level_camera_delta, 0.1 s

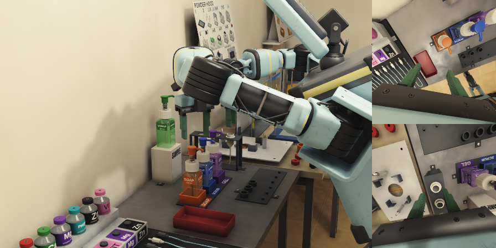R 164 527 1814, 1 100 0, -40 0 -91, 43. L 20 448 1433, 1 100 0, 88 -1 47, 64. Base. Camera 1491, -1 28 96, 100 2 0

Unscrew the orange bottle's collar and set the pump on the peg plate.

R500500500 L495517544501502500500 B500500500
